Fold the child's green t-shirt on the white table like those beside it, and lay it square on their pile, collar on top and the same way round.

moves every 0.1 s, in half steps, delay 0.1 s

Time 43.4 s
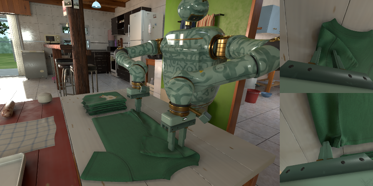C517 R499583441500600500414500449000e469514505 L534583365500600500414500449035e601503367

R528502512 L529502513500500500500
R526500512 L529502513
R526502512 L529502513
R527502514 L529502513
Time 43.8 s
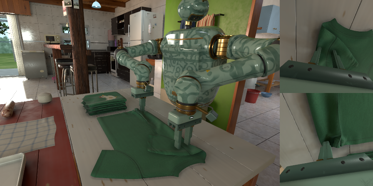C517 R504583443500600500414500449000e469513505 L540583368500600500414500449035e607502367

R527500514 L529502513500500500500
R526502512 L529502513
R526502512 L529502513
R528500512 L529502515
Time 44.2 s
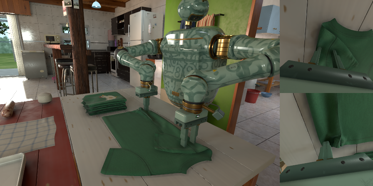C517 R509583446500600500414499449000e470513504 L546583371500600500414500449035e613502367

R528502512 L529502515
R528502512 L529502513
R528500512 L529502513
R526500512 L529502513
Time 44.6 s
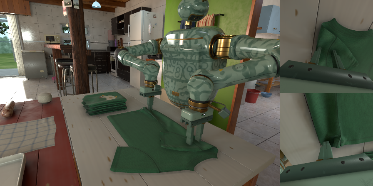C517 R515583449500600500414500449000e470513503 L551583374500600500414500449035e619502368

R526502512 L529502513
R522502511 L526502512
R519500508 L522502509
R515500507 L517502507
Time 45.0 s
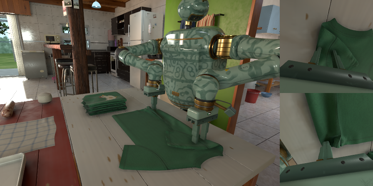C517 R520583451500600500414500449000e471512502 L557583377500600500414500449035e624503369

R511502505 L513502506
hold
hold
hold
